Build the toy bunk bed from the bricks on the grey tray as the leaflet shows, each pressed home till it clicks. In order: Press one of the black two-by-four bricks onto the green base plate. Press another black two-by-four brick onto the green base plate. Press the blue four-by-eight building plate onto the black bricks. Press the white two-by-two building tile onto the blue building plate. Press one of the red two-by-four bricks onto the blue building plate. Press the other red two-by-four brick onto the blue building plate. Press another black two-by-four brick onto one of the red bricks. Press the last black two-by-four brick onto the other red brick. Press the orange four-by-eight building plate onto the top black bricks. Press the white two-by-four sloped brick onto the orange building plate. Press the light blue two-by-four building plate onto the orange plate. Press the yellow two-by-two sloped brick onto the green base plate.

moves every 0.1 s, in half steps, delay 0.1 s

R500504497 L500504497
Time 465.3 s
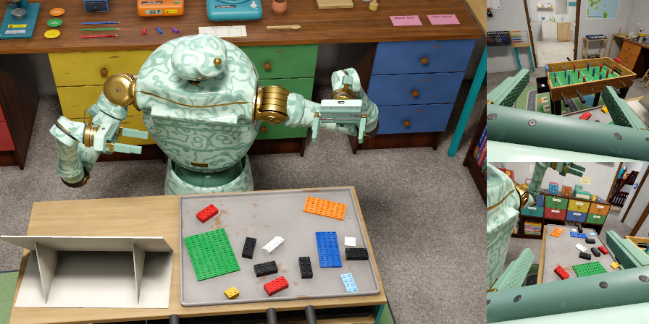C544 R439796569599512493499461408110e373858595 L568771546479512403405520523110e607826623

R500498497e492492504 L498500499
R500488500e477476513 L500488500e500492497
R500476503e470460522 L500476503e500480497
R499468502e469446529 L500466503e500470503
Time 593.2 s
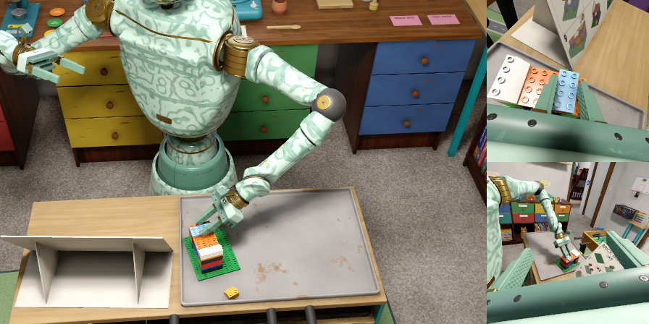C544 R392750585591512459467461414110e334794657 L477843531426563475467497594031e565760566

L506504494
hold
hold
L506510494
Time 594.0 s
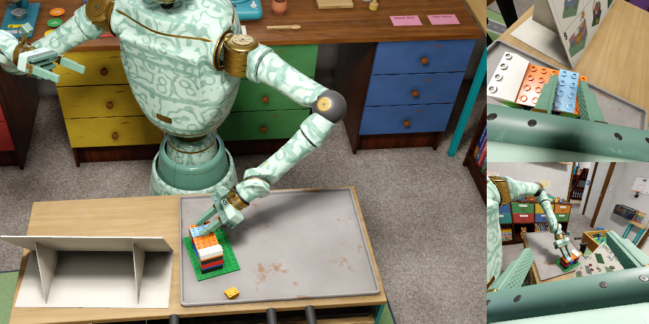C544 R392750585591512460467461414110e334794657 L476844531426562475466498594031e566762567

hold
L507512492
L509502492503500499500
L508500494
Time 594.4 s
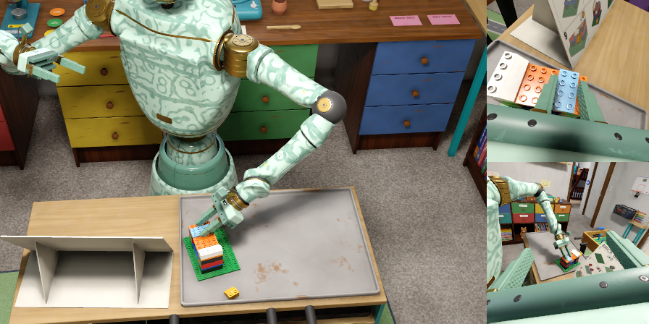C544 R392751585591512459467461414110e334794657 L476844531426563475466498594031e566761567

hold
hold
hold
hold
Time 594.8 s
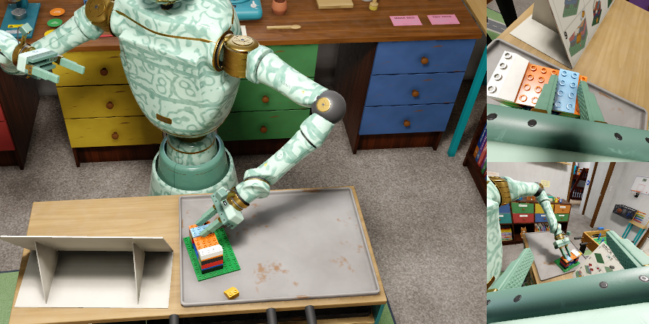C544 R392750585591512459467461414110e334794657 L477844531426563475466498594031e566761566

hold
L506500494500500500511
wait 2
L504500495
L504492495
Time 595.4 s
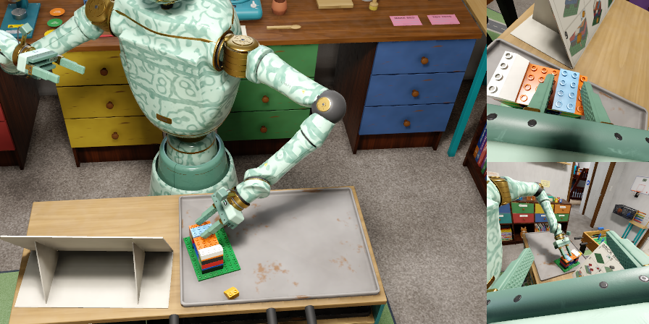C544 R392750585591512460467461414110e334794657 L477844531426563475466498594042e566761567

L506480494501496498500
L504478493503490497500
L507484492504484495500
L511490487502482494500
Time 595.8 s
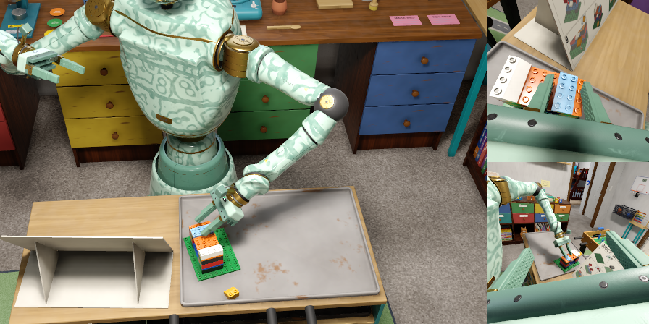C544 R392750585591512460467461414110e334794657 L477841531429564472462497592042e569762570

L511490485501482496500
L509488484502478494500
L511486478504470493500
L513488473507464492500
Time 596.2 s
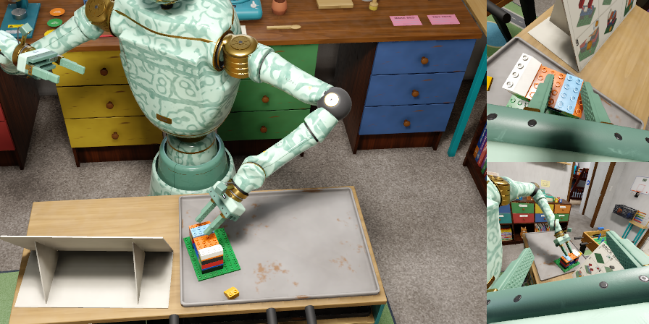C544 R392750585591512460467461414110e334794657 L479838528437568462447498585042e570763572

L516490471507464492500
L517492468507464492500
L518494464507464492500
L518498464509466492500
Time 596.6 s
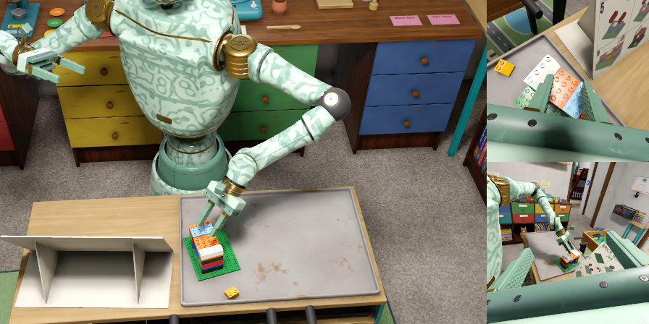C544 R392750585591512459467461414110e334794657 L482835522454574451426498567042e568762570

L521500463508464494500
L521502461510464495500
L521504461510464495500
L521506461510464495500
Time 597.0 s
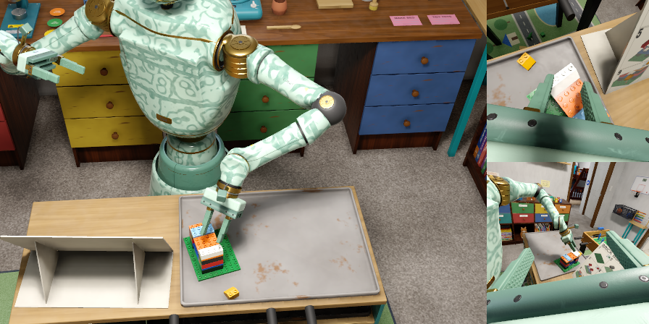C544 R392750585591512459467461414110e334794657 L486835514471579446411498545042e564762565

L522508459510464495500
L522512459512464496500
L519514462511466497500
L518516464511466497500
